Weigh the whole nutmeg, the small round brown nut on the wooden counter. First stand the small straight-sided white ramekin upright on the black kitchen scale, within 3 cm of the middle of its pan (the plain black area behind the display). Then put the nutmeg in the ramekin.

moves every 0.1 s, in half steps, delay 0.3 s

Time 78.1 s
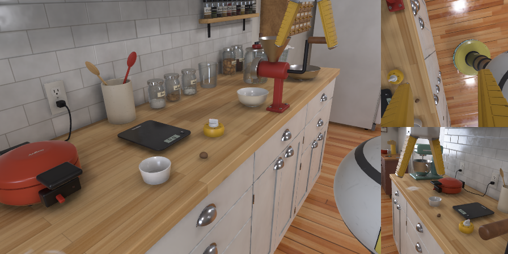C523 R578529438500600500579500438111e610423342

hold
R486506496
R464516488
R437530479
R416540472
R406544470
R401546467
R401546467
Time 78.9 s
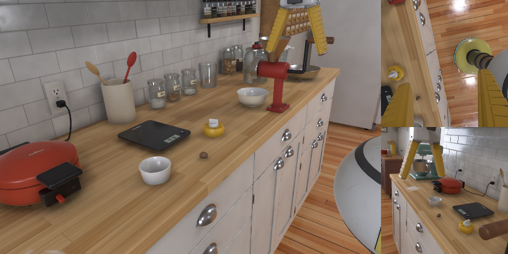C523 R569533435501600500579500438111e609423344

R399546466
R400546469
R400546469
R401546467
R403544468
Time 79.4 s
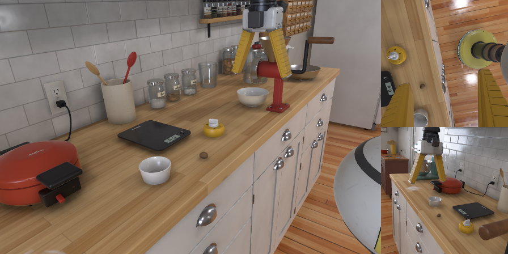C523 R544545427501600501579499438111e601424355

R403546468
R398548468
R400546469
R403544468
R403544468
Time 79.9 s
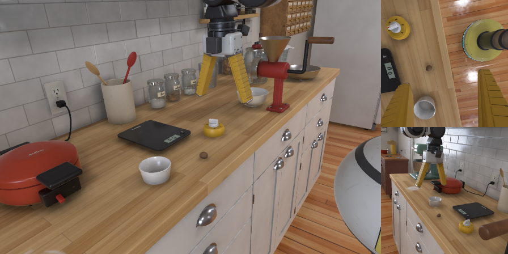C523 R518557419501600500579500438111e585428366

R403546468
R404548469
R404550469
R415556474
R429562477
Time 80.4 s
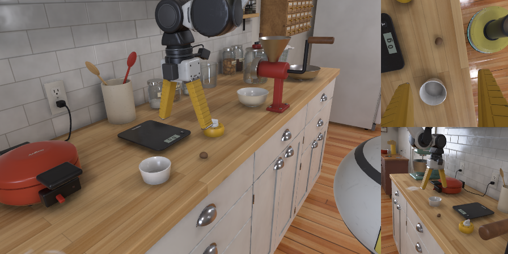C523 R492569411501600500579499438111e565437371

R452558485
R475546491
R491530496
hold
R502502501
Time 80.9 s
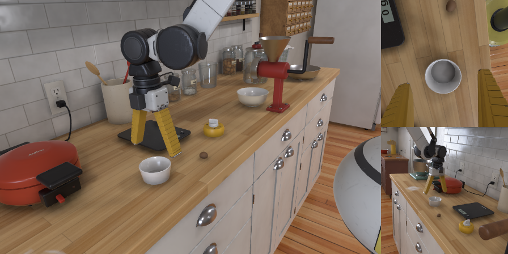C523 R474584405501600500579500438111e548450373

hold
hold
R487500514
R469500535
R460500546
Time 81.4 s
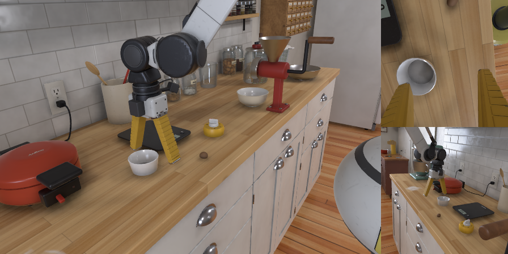C523 R474586405500600500579500438111e545453374

R464502541
R477500527
hold
R498500504
R500500500
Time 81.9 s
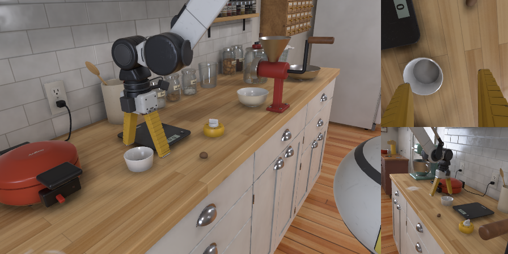C523 R467586413501600500579499438111e542458377

hold
R492504508
R482508521
R474514530
R469516535
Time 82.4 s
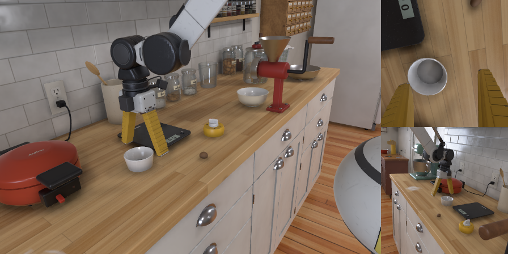C523 R466586414500600500579500438111e542459378

R477526527
R490542513
R498548504
R500540500
R500524500
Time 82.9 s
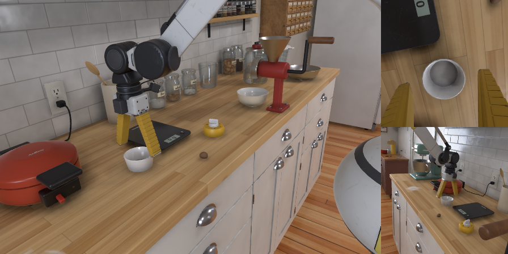C523 R460591421500600500579499438111e538466382

R500510500
hold
R500500500500500500462
hold
hold
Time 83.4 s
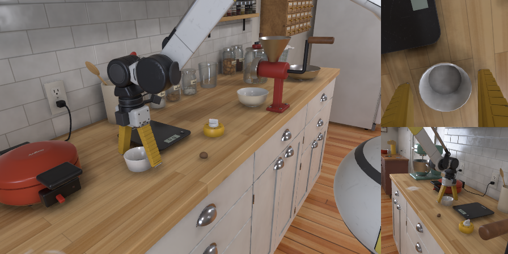C523 R460599421500600500579500438111e535471383

hold
hold
hold
hold
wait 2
R502486501
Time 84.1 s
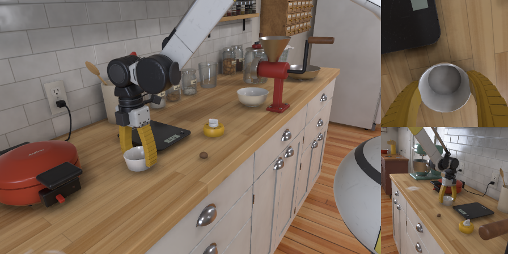C523 R460599421500600500579500438075e535471383

R502464501500500500504
R501446518
R500436544
R501448572
R503474591
R504494600
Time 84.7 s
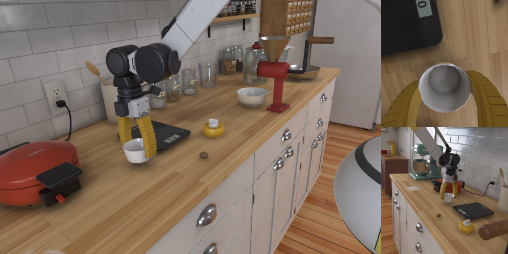C523 R460591424500600500579500438075e537467383

R503500606
R503500602
R502500599
R502502595
R501506586
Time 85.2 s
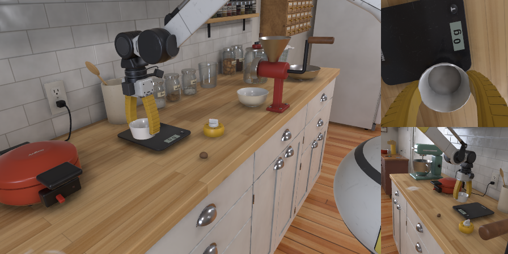C523 R461586448500600499579499438075e540472392

R503512563
R501520538
R499518517
hold
hold
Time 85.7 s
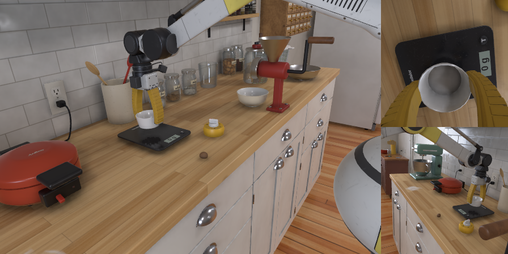C523 R462587469500600499579499438075e541485403

hold
hold
hold
R500514500
R500528500
R500530500
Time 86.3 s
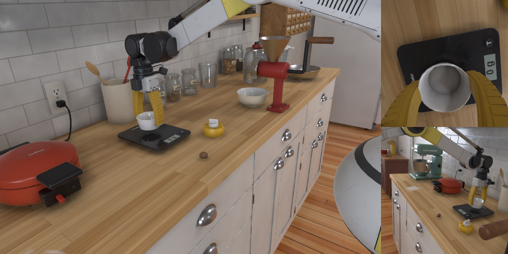C523 R462589470500600500579500438075e540487404

R500522500500500500524
hold
hold
R500502500
hold
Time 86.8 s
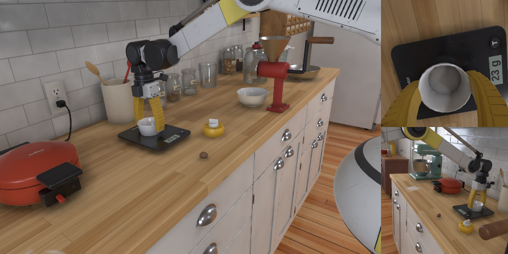C523 R462595470500600500579500438075e540491404

hold
hold
hold
R500474500
R503450497
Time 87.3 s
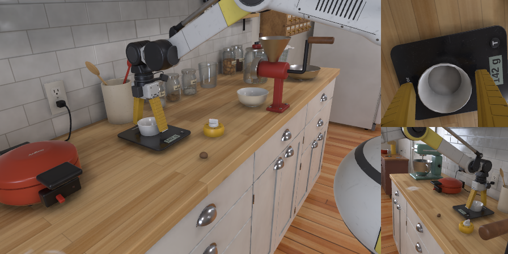C523 R462595470500600500579500438104e539491404

R519434482500504500500
R538436464500506500460
R559462445500508500460
R575492430500510500460
R579510426498512499500
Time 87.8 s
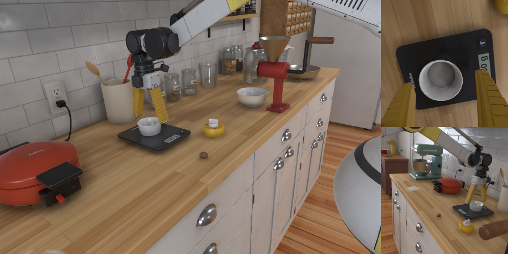C523 R464585468500600500577500437104e541483403

R581512424497514497460
R581512426499516497462
R581512426499516497500
R581512426496516498500
R580514428496514498500
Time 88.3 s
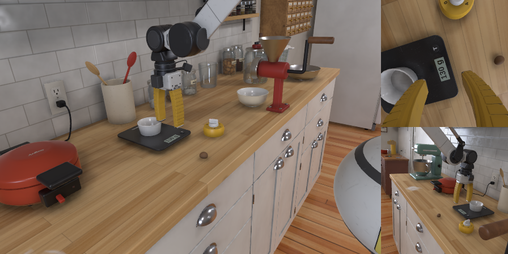C523 R483583450499600501571501429064e551461394

R572522436499514497500
R562530444499512497500
R539536462499510497500
R519536482496508498500
R506524496
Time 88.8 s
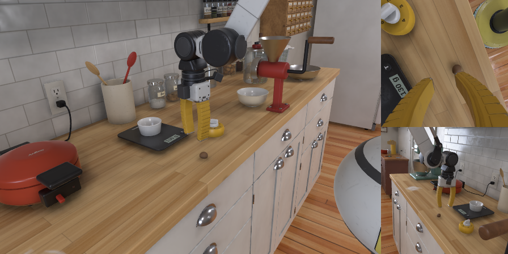C523 R503588431499600501561501420040e558449387

hold
R500500500501500498500
hold
hold
R500502500500510500500
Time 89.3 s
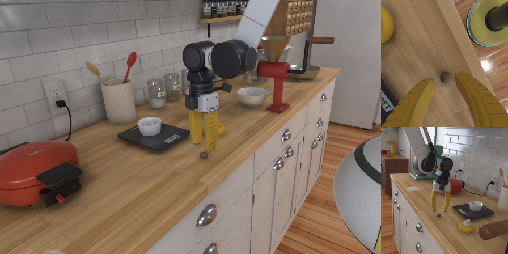C523 R507593428500600500557500418040e556451388

R500502500500520500500
R500502500500530500500
R498502499500534500500
R501504498500538500500
R501504498500538500500
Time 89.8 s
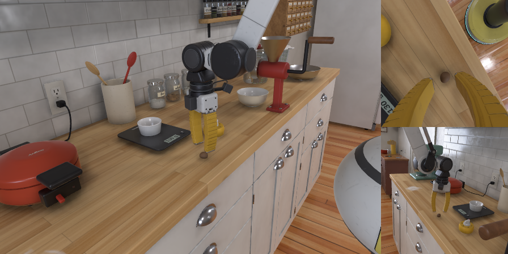C523 R507593428500600500551500414040e556451388

R500504500500534500500
R498506499500526500500
R498522499500514500500
R500536500
R500536500
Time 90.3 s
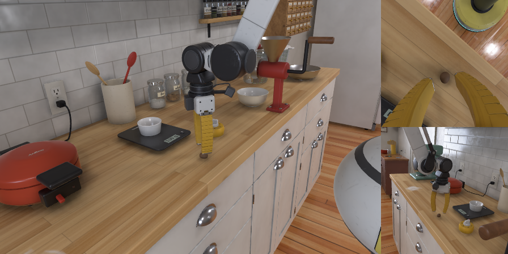C523 R507594428500600500519500402040e556451388

R500526500
hold
R500504500
hold
R500500500500500500474
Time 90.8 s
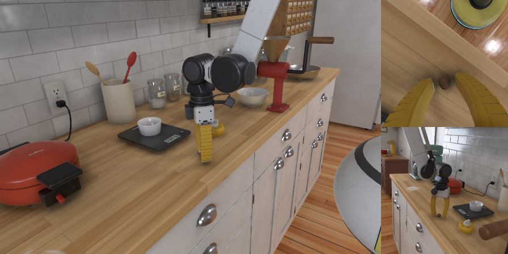C523 R507602427500600500515500401040e552456391

hold
hold
hold
hold
hold
R499488502
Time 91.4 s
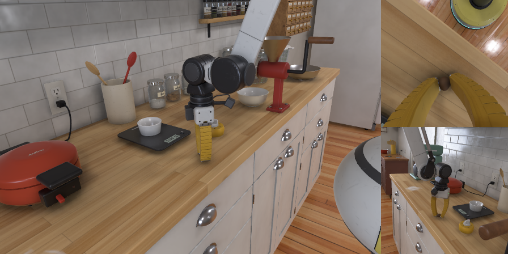C523 R507602427500600500515500401020e552457391

R497466503
R485448513
R467440531
R444448552
R430464565
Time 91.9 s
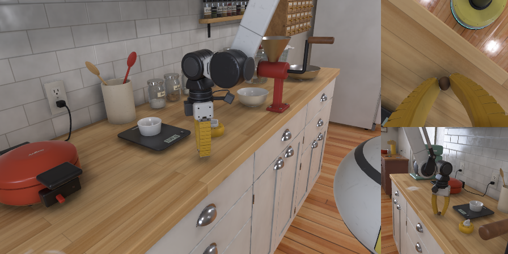C523 R506597428500600500515500401019e553455390

R425480572
R422484573501500503500
R424486573
R424484573
R421484574
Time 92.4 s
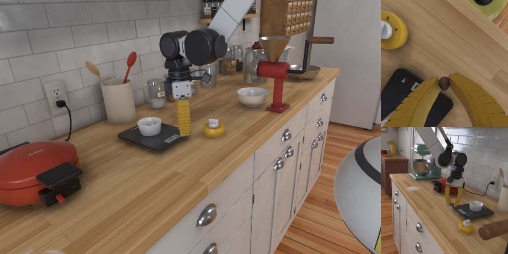C523 R491587443501600499515499401019e553455391

R422486573
R428488569
R436492561
R449502547
R467514529
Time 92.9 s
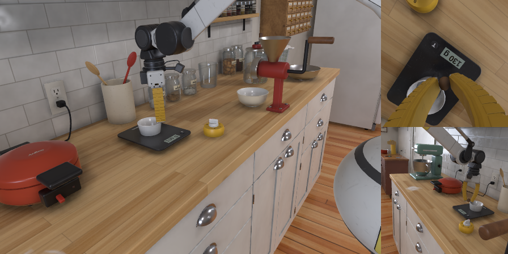C523 R471582461501600499515499401019e546469398

R482518516
hold
hold
hold
R500516500
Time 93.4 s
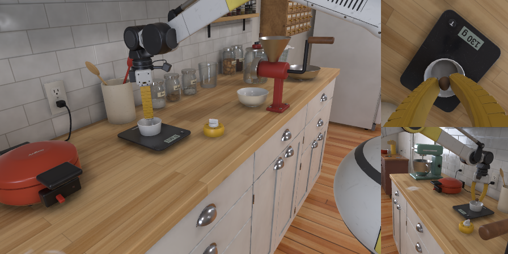C523 R462584470500600500515500401019e541484403

R500532500
R500538500
R500534500
R500526500
R500516500500500500510
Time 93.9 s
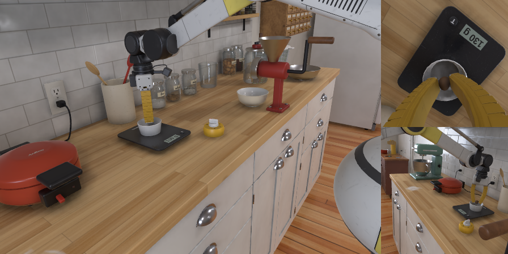C523 R462588470500600500515500401019e541486403

R500508500500500500504
hold
hold
hold
hold
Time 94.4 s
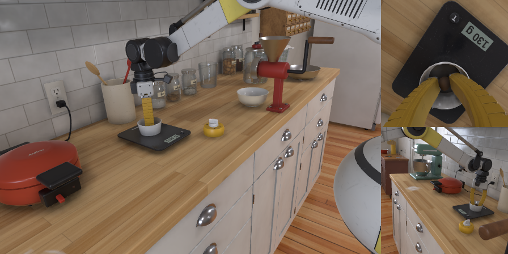C523 R462593470500600500515500401019e540489404

hold
hold
R500476500
R500450500
R504420495
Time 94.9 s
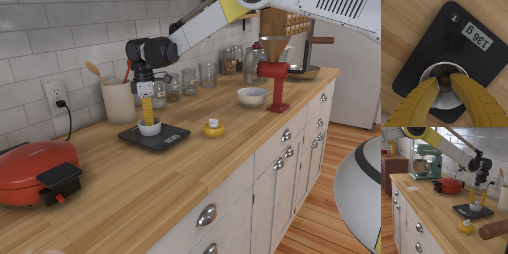C523 R462593470500600500515500401022e540489404

R510406491500500500540
R518408484500500500540
R525418478500500500540
R524440480500500500540
R517460486500500500540
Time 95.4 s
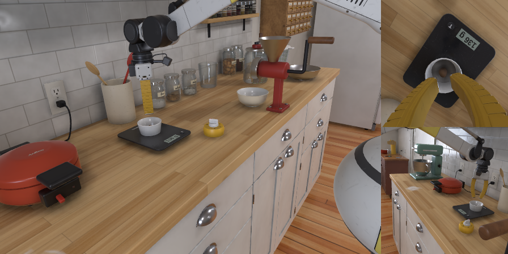C523 R463576469500600500515500401022e542480402

R510482493498500499540
R503496499498500499540
R500500500500500500528
hold
hold
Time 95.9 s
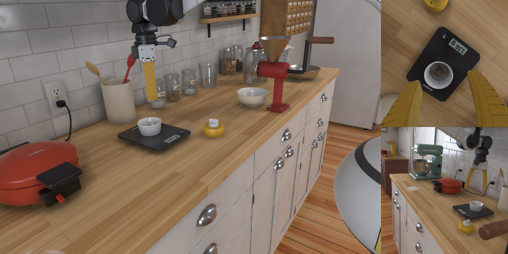C523 R467564465500600500515500401096e548467398

hold
hold
hold
hold
hold
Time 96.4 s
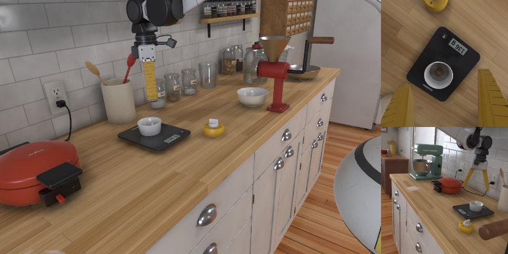C523 R467564465500600500515500401111e548467398

hold
hold
hold
hold
hold
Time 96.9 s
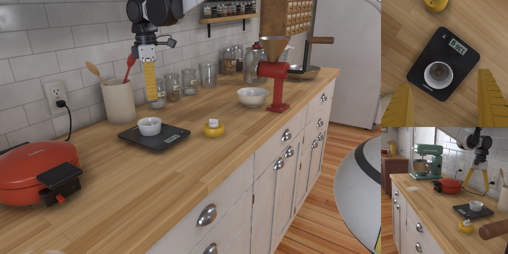C523 R467564465500600500515500401111e548467398

done
